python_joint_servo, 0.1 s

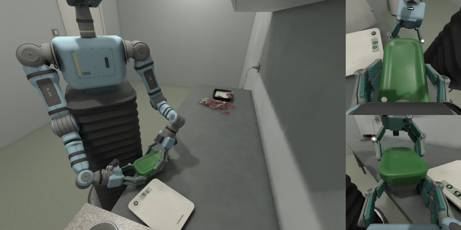R joints 22 -9 35 -113 74 -119, 355 80 25, -2 94 -34, 100 2 1, 77. L joints 1 16 97 56 -88 -75, 345 147 64, 13 -64 -76, -98 -20 0, 97. Torso joints 383. Camera 887 -21 656, -77 39 -51, 44 90 2
right.servo_j([0.386, -0.151, 0.618, -1.975, 1.289, -2.079])
right.gripper.move(0.077)
left.servo_j([0.025, 0.286, 1.694, 0.974, -1.528, -1.301])
left.gripper.move(0.097)
torso.move(0.383)

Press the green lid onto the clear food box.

right.servo_j([0.375, -0.154, 0.641, -1.986, 1.294, -2.058])
right.gripper.move(0.096)
left.servo_j([0.025, 0.279, 1.687, 0.960, -1.525, -1.306])
left.gripper.move(0.088)
